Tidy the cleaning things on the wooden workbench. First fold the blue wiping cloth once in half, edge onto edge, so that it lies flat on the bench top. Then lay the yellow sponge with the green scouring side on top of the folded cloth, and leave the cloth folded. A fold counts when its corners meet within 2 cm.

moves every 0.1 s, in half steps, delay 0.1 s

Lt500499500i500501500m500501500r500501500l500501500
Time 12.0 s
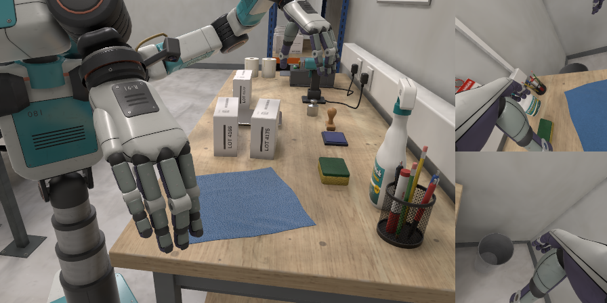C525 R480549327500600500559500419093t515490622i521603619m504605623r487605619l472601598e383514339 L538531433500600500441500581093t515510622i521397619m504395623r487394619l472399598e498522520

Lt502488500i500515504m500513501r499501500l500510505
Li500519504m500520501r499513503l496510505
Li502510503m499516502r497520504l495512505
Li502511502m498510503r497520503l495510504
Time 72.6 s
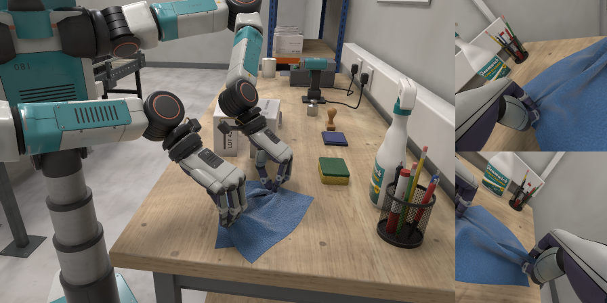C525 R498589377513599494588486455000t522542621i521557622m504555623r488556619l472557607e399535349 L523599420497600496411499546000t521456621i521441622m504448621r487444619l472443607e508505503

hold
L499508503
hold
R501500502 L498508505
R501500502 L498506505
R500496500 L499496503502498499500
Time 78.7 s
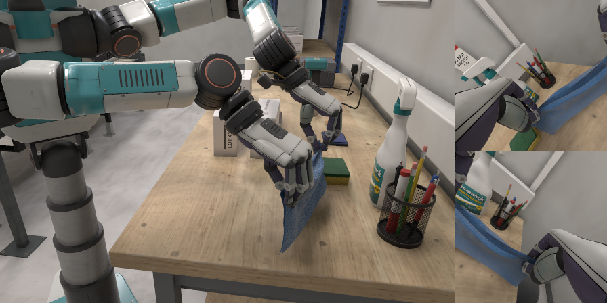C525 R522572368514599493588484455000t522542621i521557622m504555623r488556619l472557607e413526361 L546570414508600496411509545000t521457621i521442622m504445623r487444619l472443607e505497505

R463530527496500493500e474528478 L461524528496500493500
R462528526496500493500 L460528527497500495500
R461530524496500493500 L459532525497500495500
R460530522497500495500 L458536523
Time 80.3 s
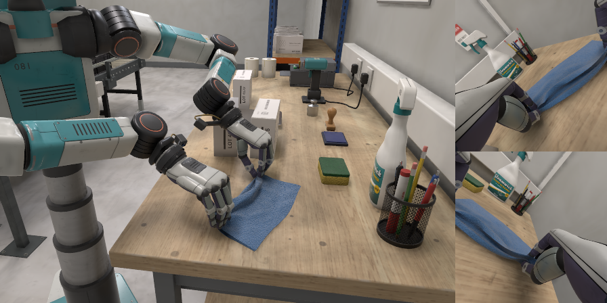C525 R494596385528595486585469457000t522542621i521557622m504555623r488556619l472557607e397540350 L515596432515599492412517545000t521457621i521442622m504445623r487444619l472443607e490539530

hold
L500500500
Rt493493501i500502501m500505500r500504500l500505501 L500500500499500498500t493508501i500499500m500496500r500496500l500495501
Rt491488501i500507501m500508500r500507500l500508501 Lt492513501i500494501m500492500r500492500l500492501
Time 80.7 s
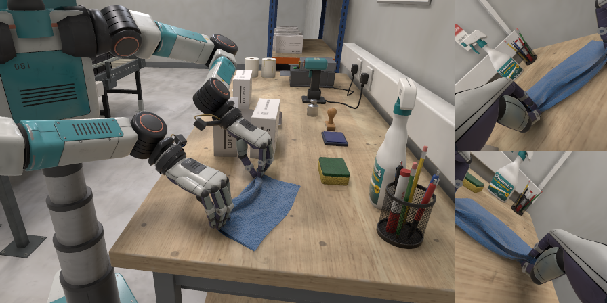C525 R494596385527595486585469457001t520541621i521558622m504556623r488557619l472558608e397540350 L516596432515598492412518545000t520458621i521442622m504444623r487443619l472442608e490539529

R498498501t493484500i500511501m500510500r500508500 L496500502t493517501i500490502m500489501r500490500l501492500
R496498505t498488500i500511501m500511500r500509500l501507500 L495498503t498513500i500489501m500489500r500491500l501493500
R496498505t501490500i500510500m500511500r500510500l501509500 L495498503t501510500i500490500m500489500r500490500l501491500
R494500501t502492500i500508499m500510500r500511500l501509499 L496500500t501508500i500491500m500490500r500489500l500491499
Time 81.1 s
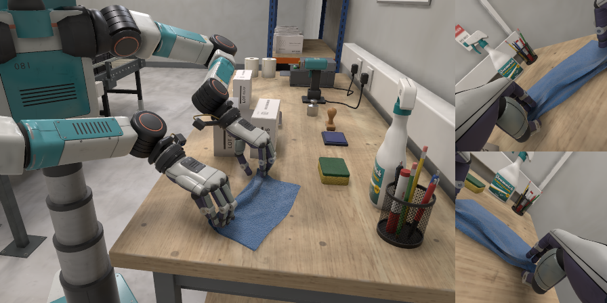C525 R493596386528595486585469457028t514526622i521569624m504568623r488567619l473567608e398540350 L515596433516598491412518544028t514474622i521431624m504432623r487433619l473433608e489539530

R492498502t501494500i500505499l500509499e501492497 L492498502l500492499
R485492506i500503499l499506499 L485492506i500497499m500497500l499494499
R482484510501500502500 L481484511501500502500
R488472507504500507500 L488472507505500509500
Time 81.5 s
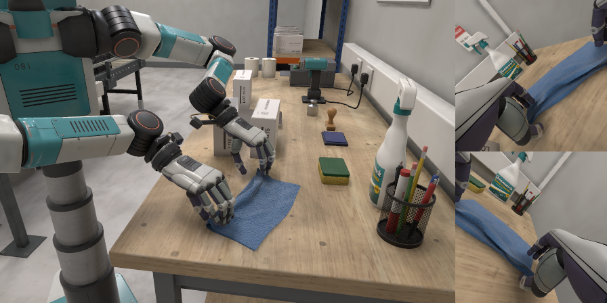C525 R490594387527595486585470457042t515519622i521576623m504576623r488576619l472578607e397538349 L512595434515598492412517545042t515481622i521424623m504424623r487423619l472422607e488540532

R496462502508500514500 L496462502508500514500
R503460501509500516500 L504462500509500516500
R504466500508500514500 L504466500508500514500
R503478501505498509500 L502478499505500509500
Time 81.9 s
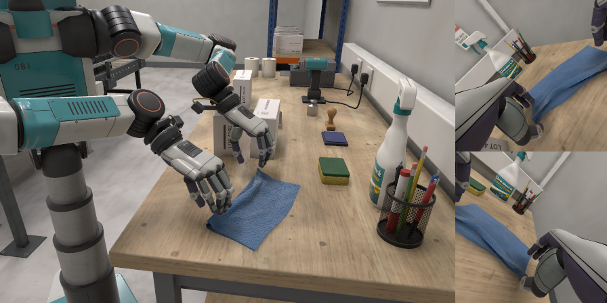C525 R490588387518598491587479455042t515519622i521576623m504576623r488576619l472578607e398533348 L512588434506600497411507545042t515481622i521424623m504424623r487423619l472422607e489538531

hold
hold
hold
R498504505503502505500 L494508497499500503500
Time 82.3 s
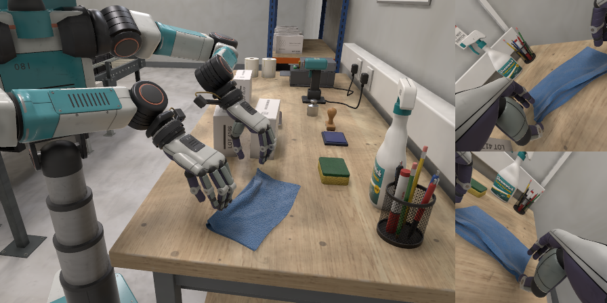C525 R490586387516598492588483456042t515519622i521576623m504576623r488576619l472578607e398530348 L512586434503600498411504545042t515481622i521424623m504424623r487423619l472422607e491536530

R495510512508500510500 L487516493498500505500e510486492
R494514515510500510500 L484522491498500508500e513480491
R493516515511500512500 L484524491498500508500e513482491
R491516516512500514500 L485524494498500505500e510490492
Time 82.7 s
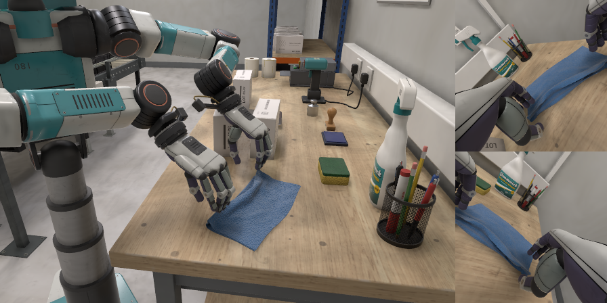C525 R489588390509600498589491455042t515519622i521576623m504576623r488576619l472578607e399531349 L509590432498600497411500545042t515481622i521424623m504424623r487423619l472422607e492534528

R491518516511500512500 L490522499499500503500
R491524512507500508500 L494522501
R490528508505500504500 L495520503498500501500
R491528505 L496518505
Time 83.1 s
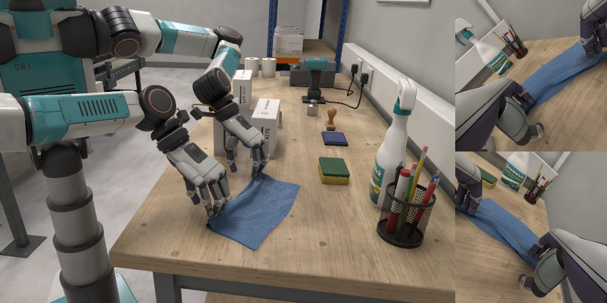C525 R486594393501600505589502454042t515519622i521576623m504576623r488576619l472578607e400534350 L507596432496600496411499545042t515481622i521424623m504424623r487423619l472422607e494532527

R494526501 L497516504
R495516498 L500510504
R496506497 L499504507
R496500497 L498502508
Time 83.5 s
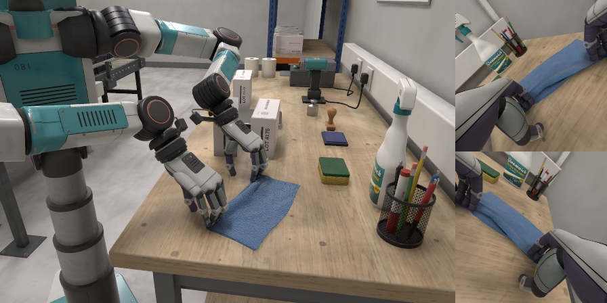C525 R485598393501600506589502455042t515519622i521576623m504576623r488576619l472578607e399536350 L507598433496600495411499545042t515481622i521424623m504424623r487423619l472422607e493534528

R496500497 L498500505
R496498497
R496496497 L499498503
R497484499 L501486502
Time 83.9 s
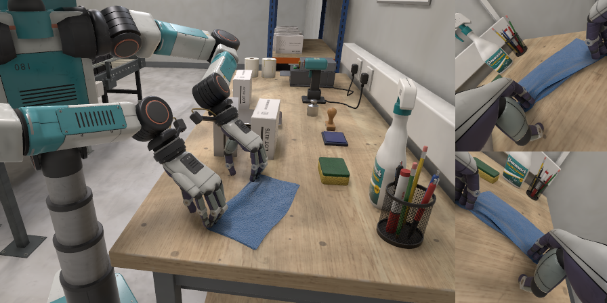C525 R485598393501600506589502454042t515519622i521576623m504576623r488576619l472578607e398536349 L507598434496600496411499545042t515481622i521424623m504424623r487423619l472422607e492535529

R501470497 L502472499
R513456491 L511456496
R524448482 L523448492
R526452481 L526454488
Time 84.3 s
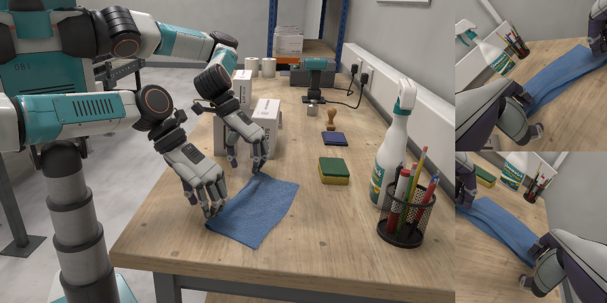C525 R487589391501600506589502454042t515519622i521576623m504576623r488576619l472578607e399531348 L509590433496600496411499545042t515481622i521424623m504424623r487423619l472422607e491535530

R521464484 L522464490
R511482492 L512480493
L502494499
hold
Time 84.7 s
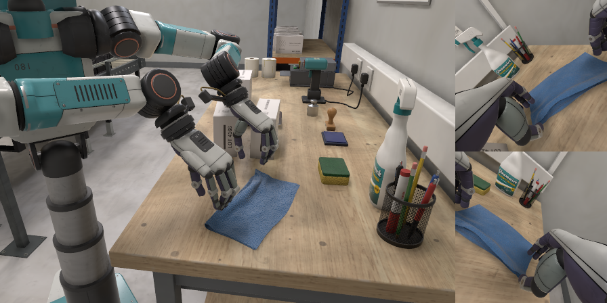C525 R490585388501600506589502454042t515519622i521576623m504576623r488576619l472578607e400528349 L512585431496600496411498545042t515481622i521424623m504424623r487423619l472422607e493534528

hold
R492488493498500501500 L492506486
R483472486 L483512473501500502500
R474454478497500499500 L477516462
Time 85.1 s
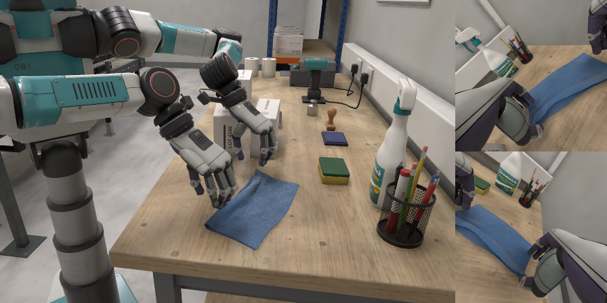C525 R489583388500600505589502454042t515519622i521576623m504576623r488576619l472578607e400527348 L511586430496600496411499545042t515481622i521424623m504424623r487423619l472422607e494532527

R466442471496500500500 L474520462
R461434467 L476522465
R460432465496500502500 L477526471501500502500
R461432467496500500500 L481528483
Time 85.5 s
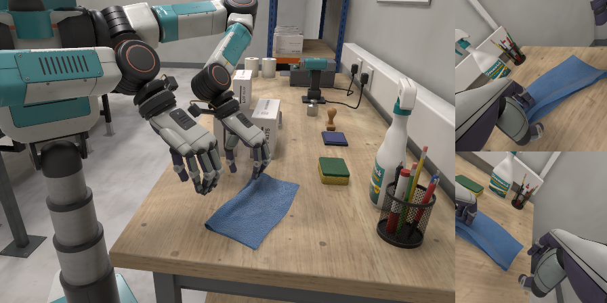C525 R481569380500600502589501454042t515519622i521576623m504576623r488576619l472578607e391517342 L506592421495600497411497545042t515481622i521424623m504424623r487423619l472422607e507505505

R464436472496498500500 L487526493
R472452474 L491526496
R480466481 L492522498
R491482491 L494514501
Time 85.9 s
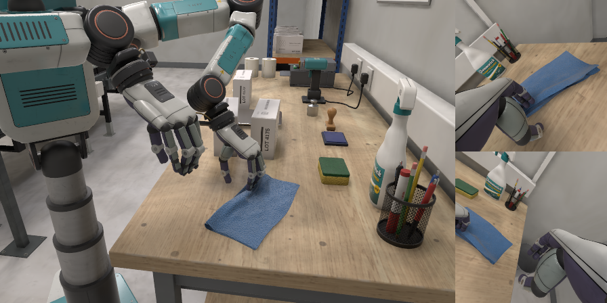C525 R475558375501600500589500455042t515519622i521576623m504576623r488576619l472578607e385512339 L504597420495600497411497545042t515481622i521424623m504424623r487423619l472422607e509504499

R496494497498502501500 L496504502
R499500503 L497500504
R499500503500500500500 L497498504
R501500502 L497488504
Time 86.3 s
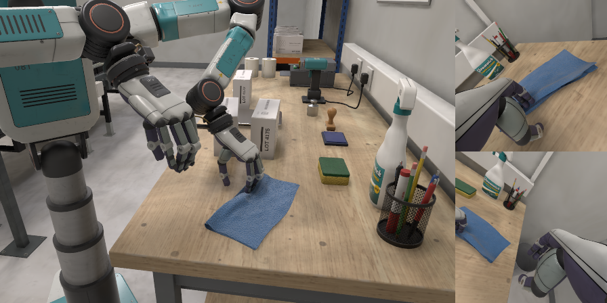C525 R474557374500600500589500454042t515519622i521576623m504576623r488576619l472578607e383510338 L503598420495600497411497545042t515481622i521424623m504424623r487423619l472422607e509505498

L500476504
L512464505
L522458506
L521462505
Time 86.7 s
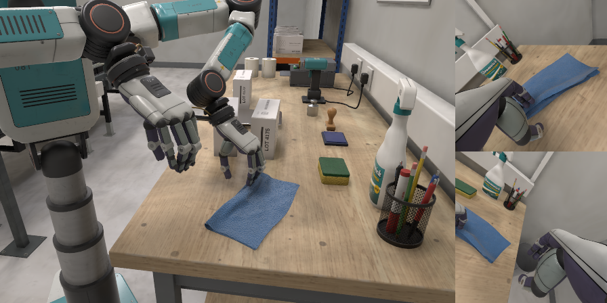C525 R475557374500600500589500454042t515519622i521576623m504576623r488576619l472578607e383510338 L505592421495600497411497545042t515481622i521424623m504424623r487423619l472422607e508505503

L516472505
L510484501
hold
hold
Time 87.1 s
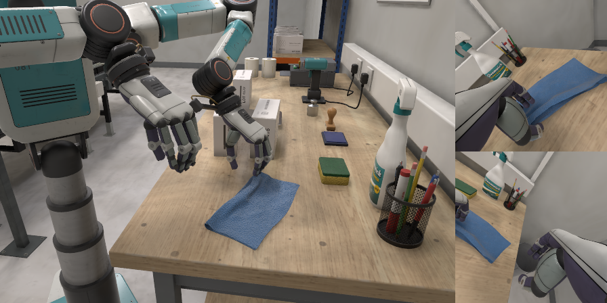C525 R475557374500600500589500454042t515519622i521576623m504576623r488576619l472578607e384510338 L508587422495600497411497545042t515481622i521424623m504424623r487423619l472422607e505507510

hold
R498498501
hold
R502498499
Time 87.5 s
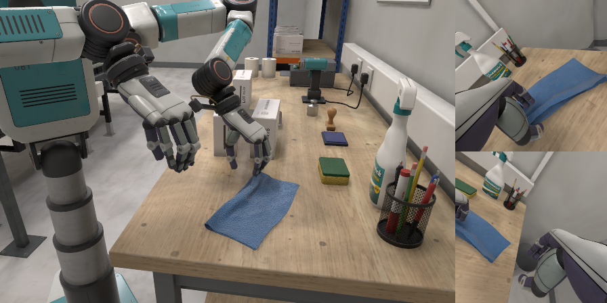C525 R474557374500600500589500454042t515519622i521576623m504576623r488576619l472578607e383510338 L508587422495600497411497545042t515481622i521424623m504424623r487423619l472422607e505507509

R503498501
hold
R500500500 L498500501
hold
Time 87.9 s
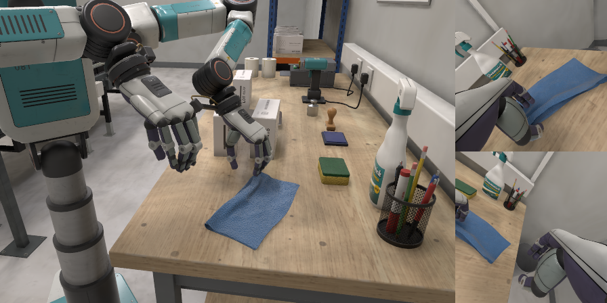C525 R475557374500600500589500454042t515519622i521576623m504576623r488576619l472578607e384510338 L508587422495600497411497545042t515481622i521424623m504424623r487423619l472422607e505507509

hold
L511486503498498501500t500503500i500497500m500497500r500497500l500497499
L526474506498496501500t500507500i500493500m500493500r500494500l500494499
L552470515496492500500t500510500i500490500m500491500r500491500l500491498
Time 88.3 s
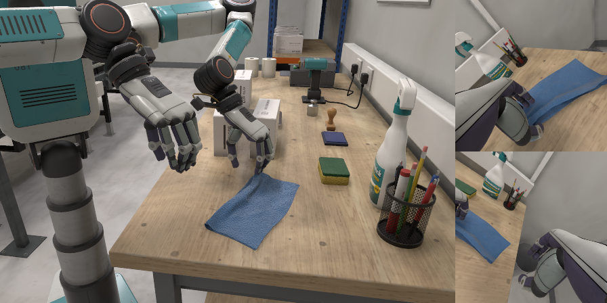C525 R475557374500600500589500454042t515519622i521576623m504576623r488576619l472578607e384510338 L510585422495600496410497544048t515484622i521421623m504421623r487420619l472419606e504510513

L574472523491486500500t500511500i500489500m500490500r500490500l500491497e465604565
L588480527489484501500t500511500i500490499m500489500r500489500l500491497e463604552
L592484530491484500500t500510500i500491499m500489500r500490500l500492497
L591486528491484500500
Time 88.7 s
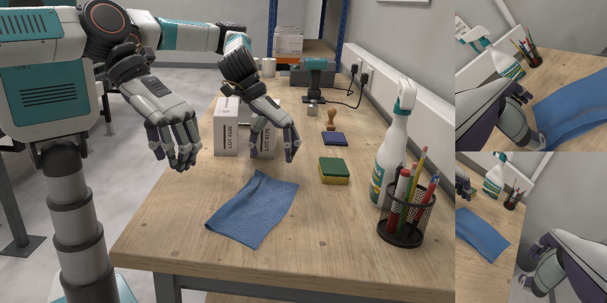C525 R475557374500600500589500454042t515519622i521576623m504576623r488576619l472578607e384510338 L528580427494599488406499534075t514497622i521408622m504407623r487407620l472407603e497530524

L591486528489484501500
L593492529489482501500
L595496528491482500500
L592500523491484500500
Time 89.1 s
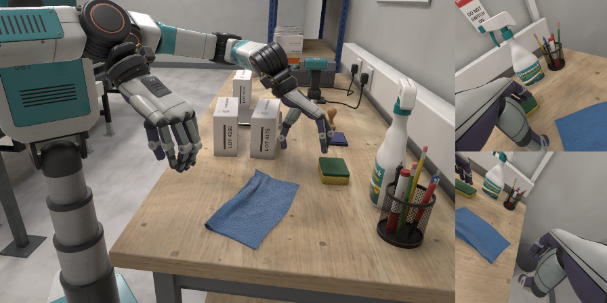C525 R475557374500600500589500454042t515519622i521576623m504576623r488576619l472578607e384510338 L546578433495598481403499524081t515500622i521405622m504404623r487404620l472405602e495534526

L586504519491486500500e513472491
L569504514493488499500
L549502510495492498500
L525500504
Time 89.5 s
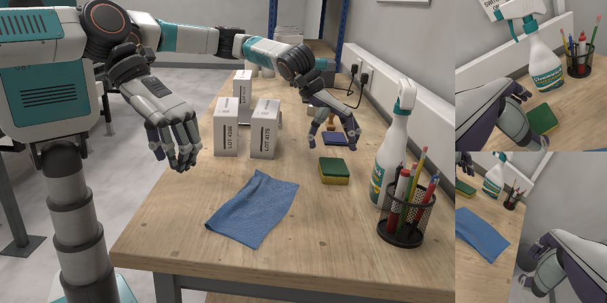C525 R475557374500600500589500454042t515519622i521576623m504576623r488576619l472578607e384510338 L564579436496597475401500514081t515500622i521405622m504404623r487404620l472405602e498528523

R496498502 L506500506499498498500
L498498501
L498500496
L500498496
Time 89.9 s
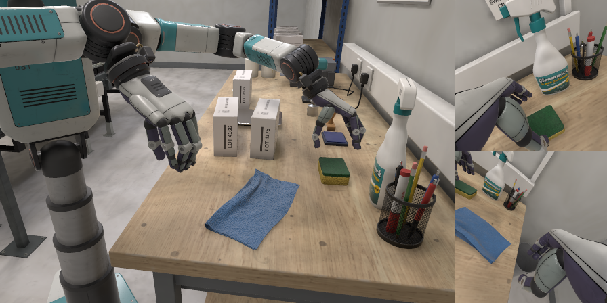C525 R475557374500600500589500454042t515519622i521576623m504576623r488576619l472578607e383510338 L565579437497597474401500513081t515500622i521405622m504404623r487404620l472405602e498528523

hold
hold
hold
hold
L497500504
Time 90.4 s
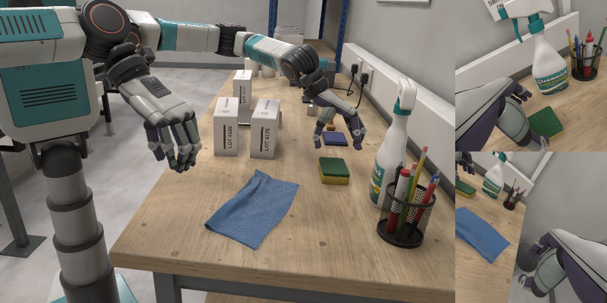C525 R475557374500600500589500454042t515519622i521576623m504576623r488576619l472578607e383510338 L565579436497597474401501513081t515500622i521405622m504404623r487404620l472405602e498527523

L497502506
hold
hold
hold
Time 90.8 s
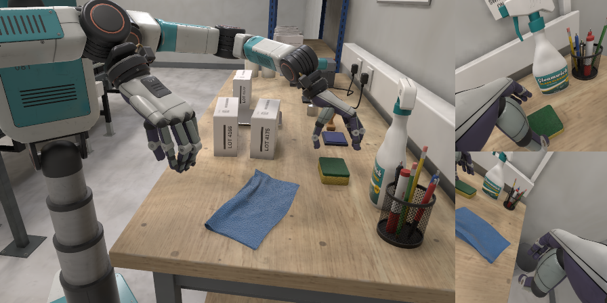C525 R475557374500600500589500454042t515519622i521576623m504576623r488576619l472578607e383510338 L565580437497597474401500513081t515500622i521405622m504404623r487404620l472405602e497529523

L497512499
L498530501
L496544502
L496550502
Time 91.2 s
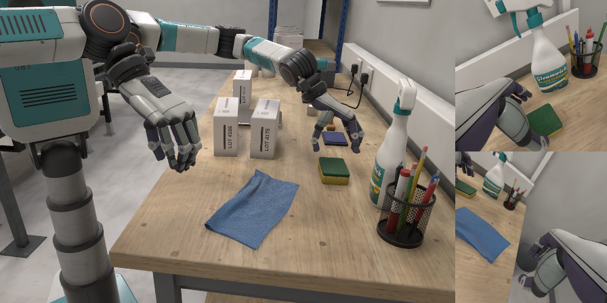C525 R475557374500600500589500454042t515519622i521576623m504576623r488576619l472578607e384510338 L565583437497597474401501513081t515500622i521405622m504404623r487404620l472405602e498528523

R498498501 L496546502e512462489
L498538501
R502500499 L500534500
L501530502
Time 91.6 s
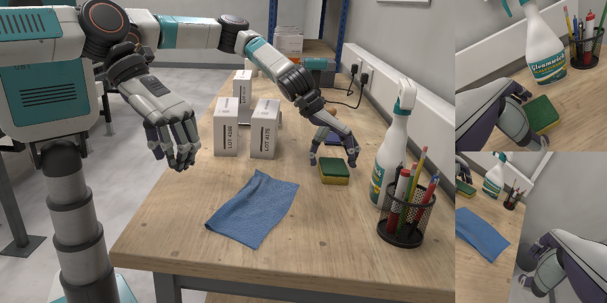C525 R475557374500600500589500454042t515519622i521576623m504576623r488576619l472578607e383510338 L564594437497597474401501513081t515500622i521405622m504404623r487404620l472405602e501518519

L499516503
L498504501
hold
hold
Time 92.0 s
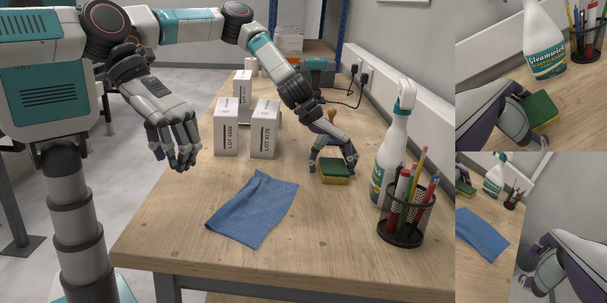C525 R475557374500600500589500454042t515519622i521576623m504576623r488576619l472578607e383510338 L564597437497597474401500513081t515500622i521405622m504404623r487404620l472405602e502515516

L499498498
hold
Lt500497500i500503501m500503500r500503500l500503501
Lt500493500i500507501m500506500r500506500l500505502
